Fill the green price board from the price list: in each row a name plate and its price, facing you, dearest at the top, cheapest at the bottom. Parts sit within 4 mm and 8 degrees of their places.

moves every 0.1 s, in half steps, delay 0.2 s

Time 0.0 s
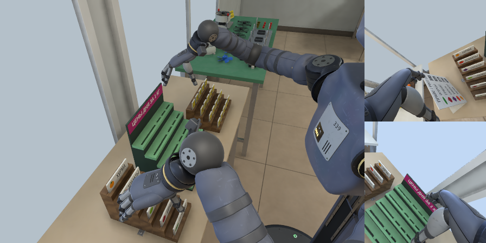C540 R492628459500600500400500509096t515488623i521606624m504606625r487607622l472604602e572621499 L478626324500600500600500491096t515512623i521394624m504394625r487393622l472396602e539616261

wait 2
Li501500500r500511501l500502501
Li502500500m501500500r500542494l502524507
Lm502500500r502564467l506554496
Li502500500r503553448l507562468
Lr502526452l504540454
Ll502514464
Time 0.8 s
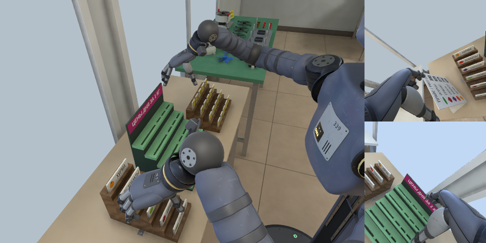C540 R492628459500600500400500509096t515488623i521606624m504606625r487607622l472604602e572621499 L478626324500600500600500491096t515512623i523395624m505394625r488448605l476435607e539616261

Lr500500492
Lr500499497l501500497
Ll501500498
Ri501500500r500489501l500498501 Ll501500498
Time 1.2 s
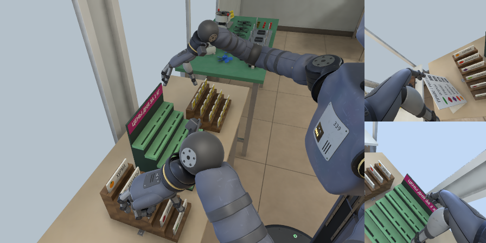C540 R492628459500600500400500509096t515488623i521606624m504606625r487607622l472604602e572621499 L478626324500600500600500491096t515512623i524395624m506394625r490460567l479462563e539616261

Ri502500500m501500500r500458494l502476507
Rm502500500r502436467l506446496 Ll500500498
Rm502500500r503447447l507438468
Ri501500500r502475452l504460454
Ll500499499
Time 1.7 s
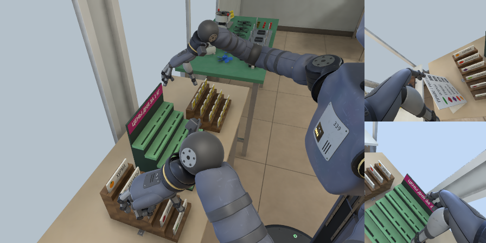C540 R492628459500600500400500509096t515488623i523605624m505606625r488552605l475565607e572621499 L478626324500600500600500491096t515512623i524395624m506394625r490460566l479462561e539616261

Rl501500485
Rr500500498l501500497
Rr500500499l501500498 B503500494
B510500479
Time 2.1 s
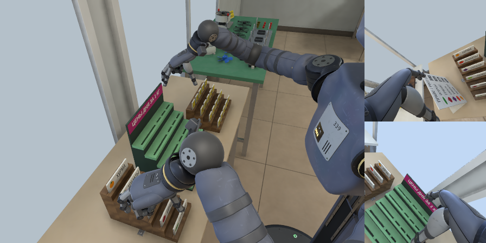C540 R492628459500600500400500509096t515488623i524605624m506606625r490540567l478539563e572621499 L478626324500600500600500491096t515512623i524395624m506394625r490460566l478461560e539616261

R499502503l500500498 B517499462
Rl500500498 L493502507 B521499453
B520499457
B514500472
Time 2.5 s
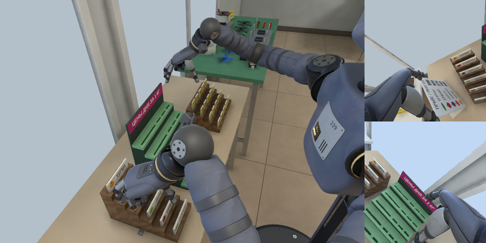C540 R495628469500600501402500517096t515488623i524605624m506606625r490540567l478539561e578621504 L470625336500600500599500483096t515512623i524395624m506394625r490459566l478461560e523616271

hold
R508490488 L510496488
hold
hold
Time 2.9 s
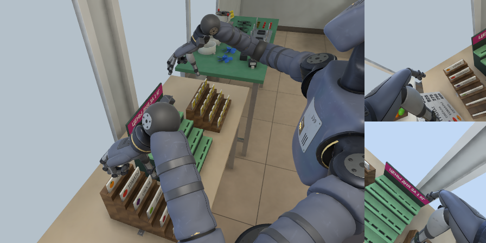C540 R497629480500600500403500524096t515488623i524605624m506606625r490540567l478539560e582621507 L462626349500600499597499476096t515512623i524395624m506394625r490460566l478461560e514616277

hold
hold
R500502503
hold
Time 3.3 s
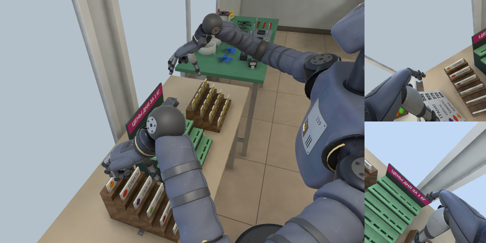C540 R497628479500600500403500524096t515488623i524605624m506606625r490540567l478539560e581621507 L463626348500600500597500477096t515512623i524395624m506394625r490459566l478461560e514616277

L503498494
hold
hold
R499502499497500500500
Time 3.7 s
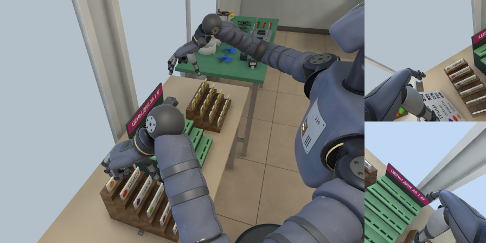C540 R497628479500600500403500524096t515488623i524605624m506606625r490540567l478539560e581621507 L463625347500600500597500477096t515512623i524395624m506394625r490460566l478461560e514616277

R499504490492500500500 L501500501
R499506479486500502500
R498508469480500502500
R497508464472500502500
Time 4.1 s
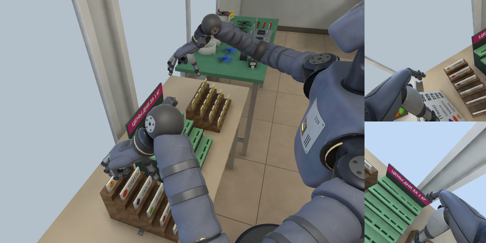C540 R497629477500600496403501524096t515488623i524605624m506606625r490540567l478539560e581622506 L463626348500600500597500477096t515512623i524395624m506394625r490460566l478461560e514616277

R498508456463500501500
R499508449456500500500
R501504442452502498500e506518497
R503496438445504496500e509520498
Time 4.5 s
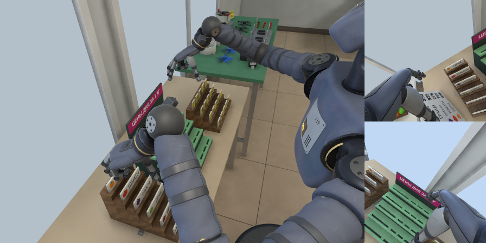C540 R496631468499596473403505523096t515488623i524605624m506606625r490540567l478539560e582626506 L463626348500600500597500477096t515512623i524395624m506394625r490460566l478461560e514616277

R504486434435506494500e514526498
R506478435430508491500
R508468441424508488500
R511456449417510484500e520534495
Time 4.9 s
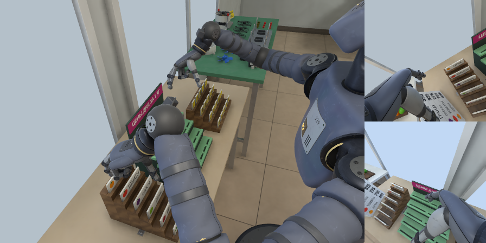C540 R497628452500575434404519521096t515488623i524605624m506606625r490540567l478539560e585631505 L463626348500600500597500477096t515512623i524395624m506394625r490460566l478461560e514616277

R509446462412512478500e523532495
R508436479406514472500e523534492
R506428497401514469500e527538491
R502426520397514465500e532538490 L500500500
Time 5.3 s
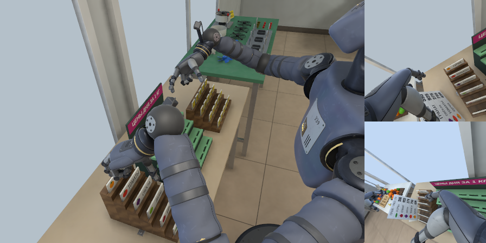C540 R499616441499521402410542510096t515488623i524605624m506606625r490540567l478539560e589639504 L463626348500600500597500477096t515512623i524395624m506394625r490460566l478461560e514616277

R497428547393512460500e533536489
R493436572389510456500e536536489
R490448596386508453500e537536487
R488466614385504451500e539534486
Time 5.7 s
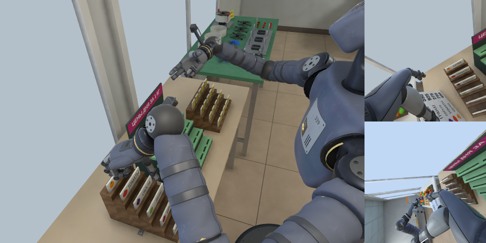C540 R498597448484447417425561475096t515488623i524605624m506606625r490540567l478539560e597647502 L463626348500600500597500477096t515512623i524395624m506394625r490459566l478461560e514616277

R488490631382502451500e543532485
R490514645379502451500e547532484
R494540650379500454500e547528484
R502566647377498458500e550526484
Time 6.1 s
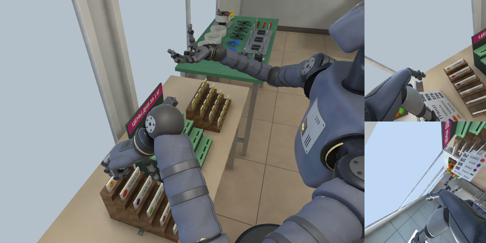C540 R494590477453413485444542428096t515488623i524605624m506606625r490540567l478539560e606653499 L463626348500600500597500477096t515512623i524395624m506394625r490460566l478461560e514616277

R510588641376498459500e552522482
R517606628377500464500e552518482
R528618613378500468500e552516482
R537628594381500471500
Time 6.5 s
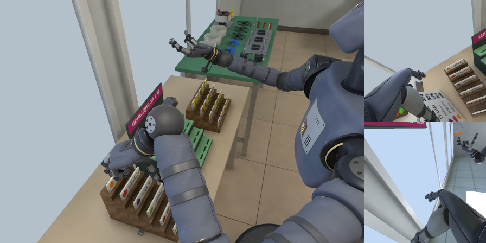C540 R494607512429453552450481415096t515488623i524605624m506606625r490540567l478539560e618657496 L463626348500600500597500477096t515512623i524395624m506394625r490460566l478461560e514616277

R545628573384502474500
R553626555386506477500
R561618542395512477500
R562596535416514474500e535502484
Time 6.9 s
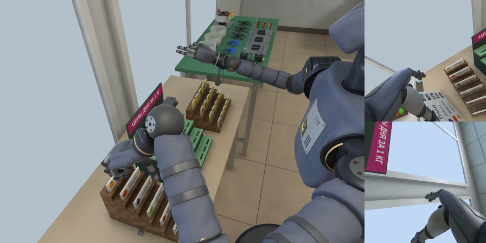C540 R503638531426525563440432457096t515488623i524605624m506606625r490540567l478539560e629658493 L463626348500600500597500477096t515512623i524395624m506394625r490459566l478461560e514616277

R557568529442514469500e523500490
R553548522459514470500e514500495
R552538515466512472500e513500496
R549534509470510473500e510498496
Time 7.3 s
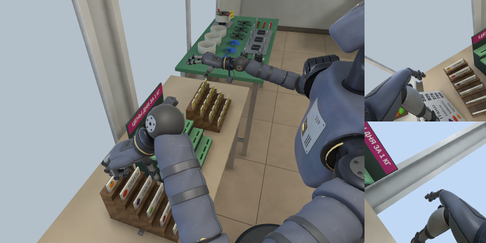C540 R516659538442570542424435504096t515488623i524605624m506606625r490540567l478539560e636658491 L463626348500600500597500477096t515512623i524395624m506394625r490460566l478461560e514616277

R549530503474508475500e509496498
R548526499476508476500e510496499
R543520496475506479500e508496500
R538516495478504482500e507496499
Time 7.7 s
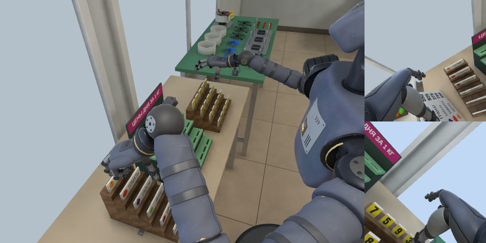C540 R528667539460587528415453523096t515488623i524605624m506606625r490540567l478539560e638657490 L463626348500600500597500477096t515512623i524395624m506394625r490459566l478461560e514616277

R534514493482504484500e507498499
R530510491485502487500e507498499
R526508493488502490500e506498500
R520504495490502493500e504498499
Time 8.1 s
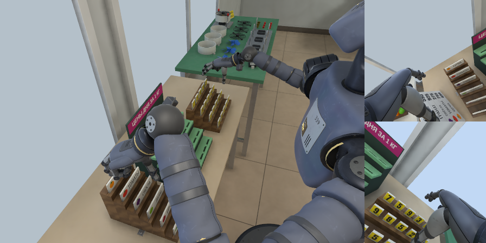C540 R537671537472595515411469532096t515488623i524605624m506606625r490540567l478539560e640657489 L463626348500600500597500477096t515512623i524395624m506394625r490459566l478461560e514616277

R513504496493500495500
R506502497497500497500
hold
hold
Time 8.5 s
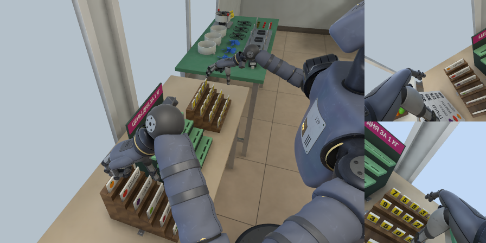C540 R541672536477597509409475535096t515488623i524605624m506606625r490540567l478539560e640657489 L463626348500600500597500477096t515512623i524395624m506394625r490459566l478461560e514616277

hold
R499500501t500508501i500489501m500492500 L503506503t500492501i500511501m500508500
R494502503t500512501i500485501m500488500 L505516509t500488501i500515501m500512500
R491504502t500512501i500486500m500488500 L508528514500502503500t500488501i500514500m500512500
R490506504501500499500t500512500i500489500m500488500 L509538519501502504500t500488500i500511500m500512500
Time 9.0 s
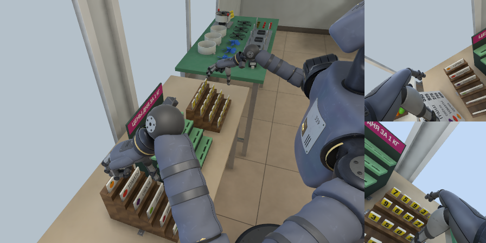C540 R540672536477597509409476535094t515492624i524599626m506602625r490540567l478539560e640656490 L463627348500600500597500477094t515508624i524401626m506398625r490460566l478461560e514617277

R486508505t500513500i500488500m500488500 L510546520501502504500t500487500i500512500m500512500
R484508506503500500500t500513500i500487500m500488500 L512552522501504504500t500487500i500513500m500512500
R481510506503500500500t500512500i500488500m500488500 L512556522503504506500t500488500i500512500m500512500
R478512509504500499500t500511500i500488500m500488500 L513558520503502506500t500489500i500512500m500512500
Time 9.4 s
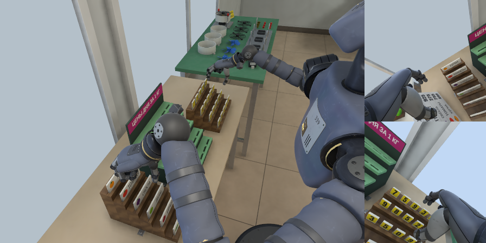C540 R538673537478597510409476534062t515508624i524583625m506587625r490540567l478539560e638656491 L465635353497600500597503475062t515492624i524417626m506413625r490460566l478461560e516622276

R476514509t500510500i500488500m500488500 L513558520501502504500t500490500i500512500m500512500
R474516507503500500500t500509500i500493500m500488500 L510558520501502504500t500491500i500505500m501512500
R474516510504500499500t500509500i500495500m500493500 L510558520503502506500t500491500i500506500m501507500
R474514510t500508500i500497500m500495500 L512558519503504506500t500492500m500505500
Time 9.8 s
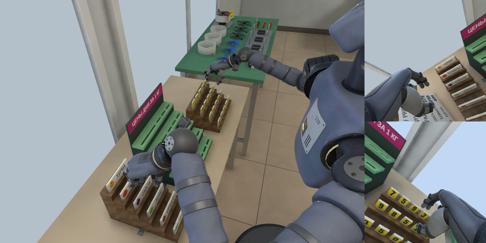C540 R533676539479597512409476534034t515521624i524568626m506572625r490540567l478539560e634656493 L468648357493600502596507473034t515479624i524432626m506428625r490460566l478461560e518629276

R474514507504500499500t500504500m500496500 L512558519501504504500t500496500m500503500
R474516507t500500499i500499500m500499500 L510558520501502504500t500500499m500501500e507524502
R474516510503502500500t500506498i500496499m500496498r500500499l501500499 L510556520503502506500t500494499i499504499m500504499r500500499l501500499
R474516510504502499500t500502500i500499500m500499500 L512558519503502506500t500498500i499500500m500501500r500501500l501500500
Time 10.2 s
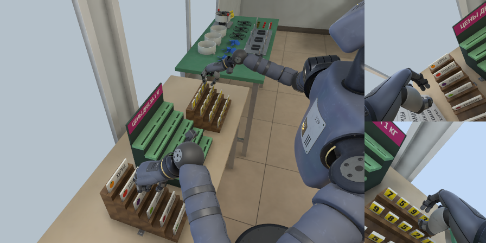C540 R527680541480597515409476533021t515528624i524564625m506565626r490540567l478539560e629656495 L470661362490599503595511471021t515472624i524436626m506435625r490460566l478461560e520635277

R476516509t500505499i500497499m500497499 L512558519501504504500t500495499i500503499m500503499r500500499l500500499
R477516508503500500500t501510497i499495498m500495498r500500497l500500498 L512558519501504504500t500501500i501498500m500499500r500500501l500500501
R479518506504500499500t500499500i500502500m500501500r500500501l500500501 L509558519503502506500l500500501
R481518506t500496501r500500501l500500501 L510558520503502506500t500502501l501500500
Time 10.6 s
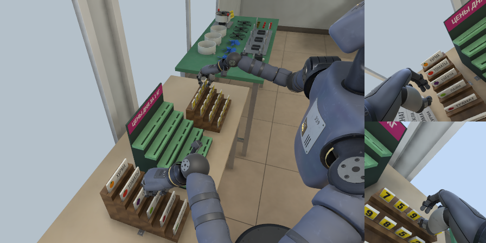C540 R522683543481597517409476533015t515532623i524561625m506562625r490540566l479539559e624656495 L472674366486599505594515469015t515468624i523438625m506437625r490460565l479461559e522641278

R486516505l500500501 L512558519501502504500
R489516502501500499500 L512558519501504504500e511526509
R493516501t500499501 L511558517503504506500e511524509
R497516500503500500500 L509558516503502506500
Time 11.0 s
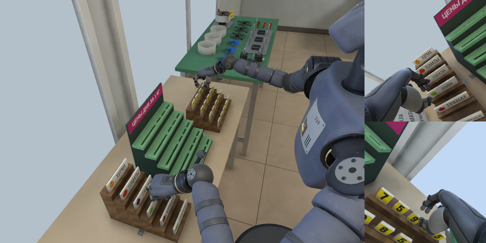C540 R518687545481596519409476533018t515531624i524564625m506564625r490540566l478539560e620657495 L475687371482598506593519467019t515470624i524436625m506436625r490460566l479461560e525648280

R500514500 L511556515501502504500
R501514501 L509550513501502504500
R501514501 L505542509
R500514500 L503536506501502501500
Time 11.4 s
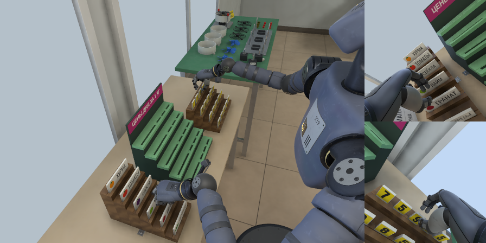C540 R517691545482596520409476533019t515530624i524564625m506564625r490540566l478539560e620659494 L477699374479597508591522466019t515470624i524436625m506436625r490460566l479461560e528654283

R499512499 L501532501501502501500
R499510499 L501528499
R501508499 L500522500
R501506499 L500516500
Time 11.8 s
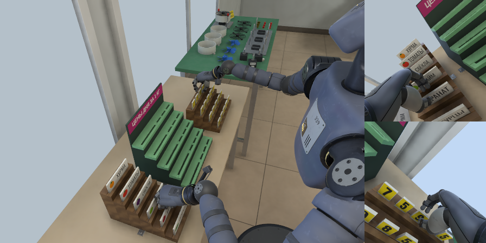C540 R517694545482596520409476533019t515530625i524564625m506564625r490540566l478539560e619660494 L477707375478597509590524465019t515470624i524436625m506436625r490460566l479461560e530658284

hold
L500502500
hold
hold
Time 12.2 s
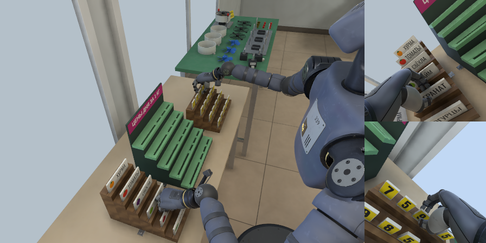C540 R517695545482596520409476533019t515530625i524564625m506564625r490540566l478539560e620660493 L477710375478597509590524465019t515470624i524436625m506436625r490460566l479461560e530659284

L500500500499500499500t500495500i500503500m500504500
L500500500499500496500i500504500
L499498499497500494500t500495500m500504500
L497498500496500493500t500495500i500504500m500505500e486488505
L499498501496500490500t500496500i500504500
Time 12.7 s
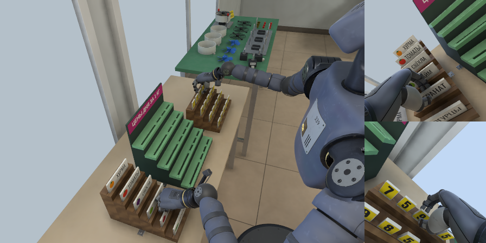C540 R517695545482596520409476533019t515530625i524564625m506564625r490540566l478539560e620660493 L477710375480598508591522464012t515466624i524439625m506439625r490460566l479461560e530658284

L500498500498498491500t500496500i500504500m500505500
L500486500t500495500i499505500m500505500
L500470500499500499500t500500499i499505500m500501500
L501452507t500497499i499501500m500501499
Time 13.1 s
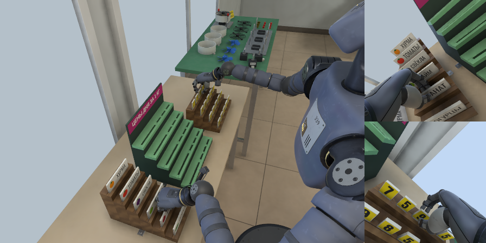C540 R517695545482596520409476533019t515530625i524564625m506564625r490540566l478539560e620660493 L477709375485599506592516465004t515463625i524443625m507443626r490460566l479461560e527656285

L502436520501500501500t501489496i499503498m499504497r500500499l500500499
L501430543t502481493i499505497m499508496r500500497l500500497
L496430564500500503500t502478491i498508496m499510495e462488556
L490436580501500504500t502480492i498509497r500500497e459488573
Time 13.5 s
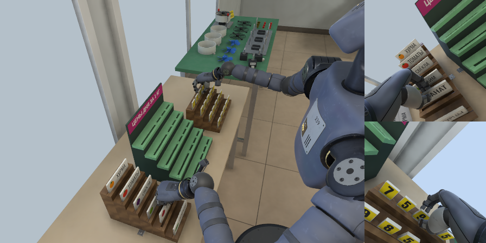C540 R517695545482596520409476533019t515530625i524564625m506564625r490540566l478539560e620660493 L477698378485599506592516465002t515462624i523444625m506444625r490460566l479461559e523654288

L485444584501500504500r500500497l501499497
L481448586501500504500
L478450585501500504500i499509496r500500497
L477454587501500504500r500499497l500500498
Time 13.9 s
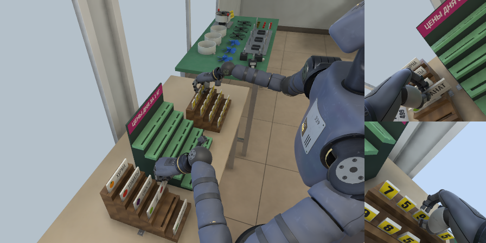C540 R517695545482596520409476533019t515530625i524564625m506564625r490540566l478539560e620660493 L475685396482598507592519465001t515460624i523444625m506445625r490460562l479460556e515651306

L474456590e478474588
L471458589501500504500r500499497l500500498e484470588
L471462589e489468589
L469466591503500503500e496466590
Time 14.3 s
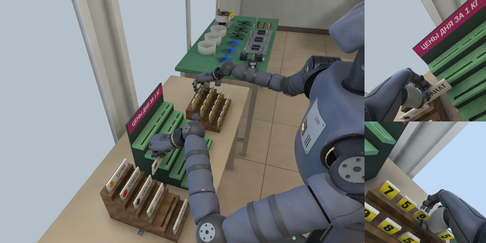C540 R517695545482596520409476533019t515530625i524564625m506564625r490540566l478539560e620660493 L469675415480598507591521465001t515461624i524445625m506445625r490459559l479460553e511646326

L468468589504500504500r500499499l500499499e502466588
L468476584503500506500e505460582
R500500500 L469486572e504452572
L477502549r499499499l500499499e502458544
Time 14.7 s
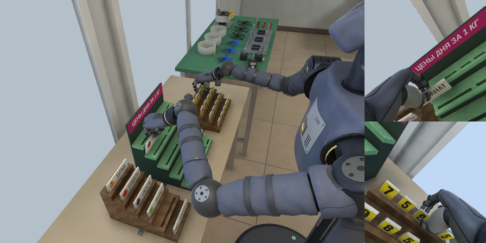C540 R517695545482596520409476533019t515530625i524564625m506564625r490540566l478539560e620660493 L462668435478597508591524465001t515461624i524445625m506445625r490458557l479459552e511638346

L486514523503500503500e499474520
L494514505e498490504
hold
hold
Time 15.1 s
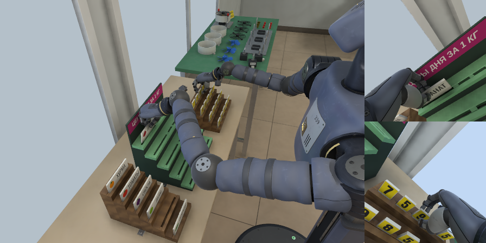C540 R517695545482596520409476533019t515530625i524564625m506564625r490540566l478539560e620660493 L458668445476597509590526465001t515461624i524445625m506445625r490457556l478458551e511631352

hold
L500502500501502499500
L500506500e496494493
L501508499503502500500e493492495
